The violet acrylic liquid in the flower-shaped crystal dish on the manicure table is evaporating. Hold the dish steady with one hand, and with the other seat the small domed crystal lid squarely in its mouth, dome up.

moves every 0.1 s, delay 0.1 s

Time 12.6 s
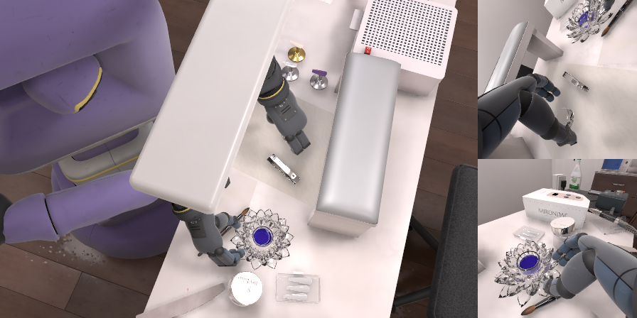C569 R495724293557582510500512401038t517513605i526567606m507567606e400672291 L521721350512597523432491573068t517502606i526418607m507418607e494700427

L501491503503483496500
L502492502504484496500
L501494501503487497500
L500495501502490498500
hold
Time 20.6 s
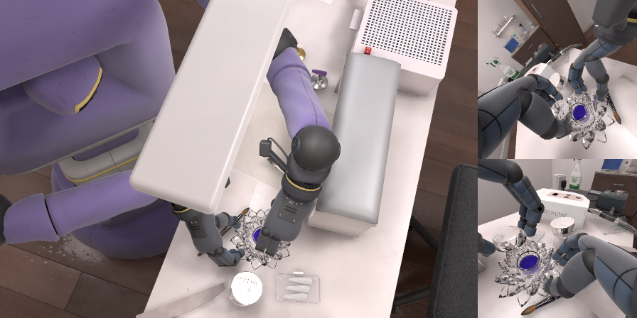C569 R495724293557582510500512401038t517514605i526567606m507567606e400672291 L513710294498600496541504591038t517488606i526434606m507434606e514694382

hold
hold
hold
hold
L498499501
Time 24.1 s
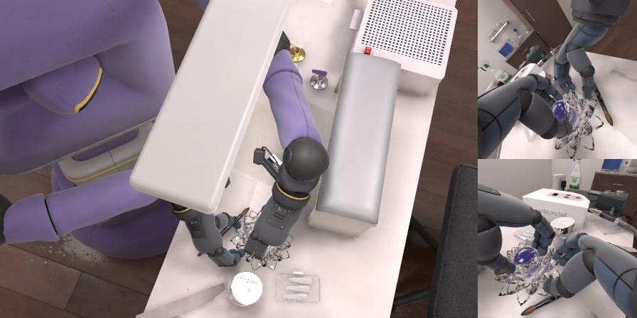C569 R495724293557582510500512401038t517514606i526567606m507567606e400672291 L509719294498600495545505589038t518489606i526434606m507434606e511697385

L499499501t500503500m500496500
Li500497500m500497500
hold
hold
Lt500502500m500498500
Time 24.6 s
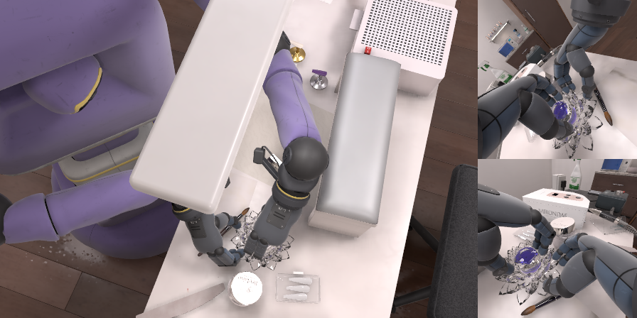C569 R495724293557582510500512401037t518514606i526567606m507567606e400672291 L509719295498600495545505589043t518491606i526432606m507432606e511697385

L499496500t501500500m500498500
L499491500t500503500i500495500m500493500
L499485501497500500500t500514499i500483500m500479499
Rt499502500i500498500 L499481503494500499500t499515499i500483500m500482500
Rt500501500i500499500 L498474507492500498500m500488500
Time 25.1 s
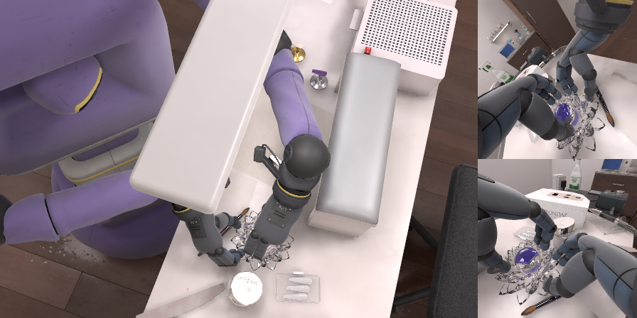C569 R496724293557582510500512401037t518514606i526567606m507567606e400672291 L509716294498600493545507589056t518496606i526424607m507424607e512697385

Rt500499500i500501500m500501500 L498467511490500498500
Rt500497500i500503500m500503500 L497465517489500498500
Rt500495500i500505500m500505500 L497466521488500498500
R497496500t500492500i500508500m500507500 L497469526489500497500
R494491499i500506500 L497472528489500497500e496501529
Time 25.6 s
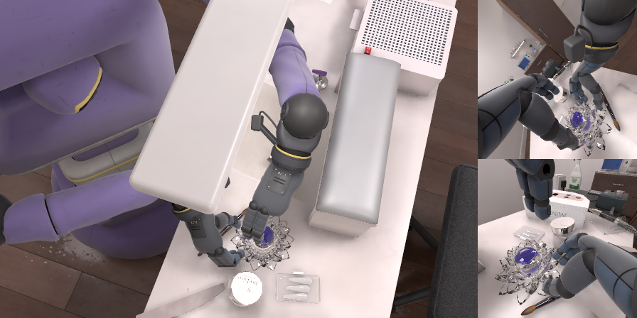C569 R495724293557582510500512401043t518511606i526570606m507570606e400672291 L509700301501597474545522586079t517507605i526413606m507413606e514696395

R488485498t499496500 L497477527489501498500e492503529
R482480497i500501500 L497483525489501498500
R475476495 L498487521491500498500
R470473495e480481474 L498490516494500499500
R466474494e478478473 L498493509497500500500
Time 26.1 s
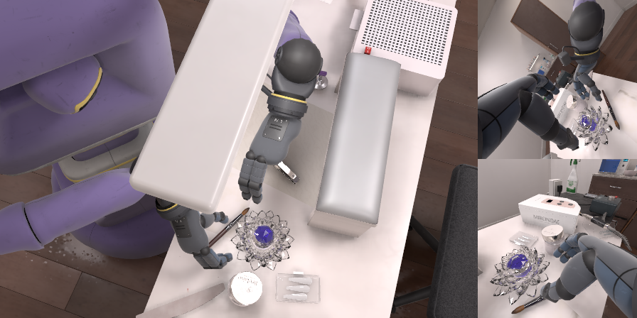C569 R488716291557582510500512401055t517505606i526575606m507575606e393669284 L508688314505589455547537580079t517507605i526413606m507413606e510697412

R465475494 L499497503499500500500
R470481495
R478486496
R487491498
hold
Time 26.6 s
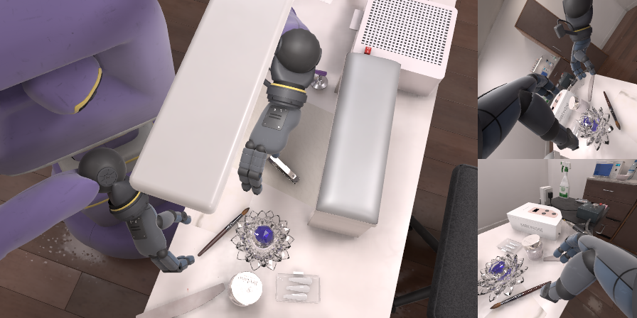C569 R472705289557582510500512401055t517505606i526575606m507575606e381661273 L508687316505588453547540579079t517507605i526413606m507413606e509697414

hold
hold
hold
hold
hold
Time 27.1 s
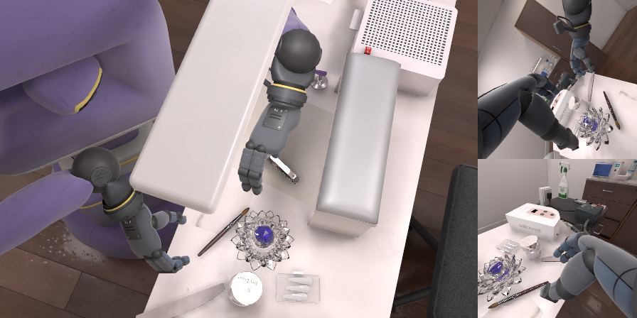C569 R471704288557582510500512401055t517505606i526575606m507575606e380661272 L508687316505588453547540579079t517507605i526413606m507413606e509697414

hold
hold
hold
hold
hold
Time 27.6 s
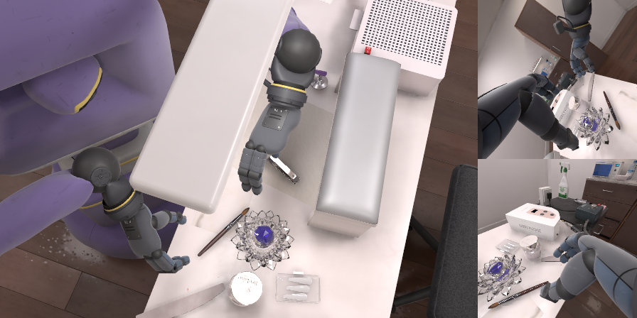C569 R471704288557582510500512401055t517505606i526575606m507575606e381661272 L508687316505588453547539579079t517507605i526413606m507413606e509697414

hold
hold
hold
hold
hold
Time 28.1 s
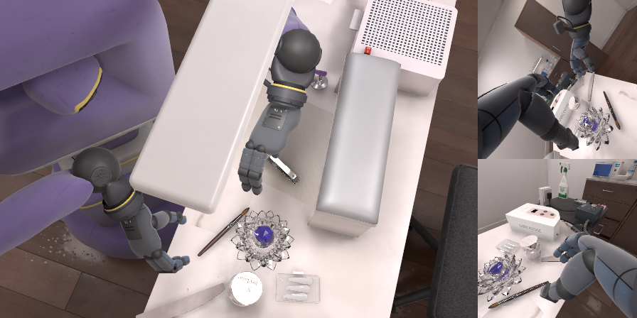C569 R471704288557582510500512401055t517505606i526575606m507575606e381661272 L508687316505588453547539579079t517507605i526413606m507413606e509697414

done
